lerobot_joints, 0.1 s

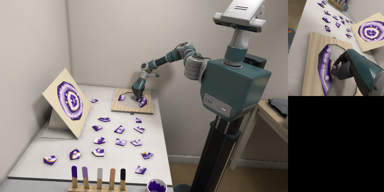R joints 88 133 -125 79 142 -58 -106, 46 -605 833, -3 1 -100, 91 41 -2, 4, tips 16 34 125, 16 60 125, 7 45 63, -10 43 56, -22 42 51. Torso joints 719. Base. Camera 805 391 1512, -55 -69 -47, -81 58 10
{"j1.pos": 88.3, "j2.pos": 133.1, "j3.pos": -124.9, "j4.pos": 78.8, "j5.pos": 142.1, "j6.pos": -58.2, "j7.pos": -105.6, "grip.pos": 4, "thumb_x.pos": 15.6, "thumb_y.pos": 33.8, "thumb_z.pos": 124.8, "index_x.pos": 16.0, "index_y.pos": 60.0, "index_z.pos": 125.1, "middle_x.pos": 6.7, "middle_y.pos": 44.8, "middle_z.pos": 63.2, "ring_x.pos": -10.1, "ring_y.pos": 43.2, "ring_z.pos": 55.7, "little_x.pos": -22.0, "little_y.pos": 41.8, "little_z.pos": 51.1, "t1.pos": 718.9, "forward.pos": 0.0, "left.pos": 0.0, "turn_left.pos": 0.0}

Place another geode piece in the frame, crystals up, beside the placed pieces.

{"j1.pos": 87.2, "j2.pos": 133.4, "j3.pos": -123.7, "j4.pos": 79.6, "j5.pos": 142.1, "j6.pos": -58.4, "j7.pos": -105.0, "grip.pos": 7, "thumb_x.pos": 15.6, "thumb_y.pos": 31.2, "thumb_z.pos": 124.8, "index_x.pos": 15.5, "index_y.pos": 62.4, "index_z.pos": 125.1, "middle_x.pos": 6.6, "middle_y.pos": 44.3, "middle_z.pos": 63.4, "ring_x.pos": -10.4, "ring_y.pos": 42.6, "ring_z.pos": 55.8, "little_x.pos": -21.4, "little_y.pos": 41.2, "little_z.pos": 51.2, "t1.pos": 719.0, "forward.pos": 0.0, "left.pos": -0.1, "turn_left.pos": 0.0}
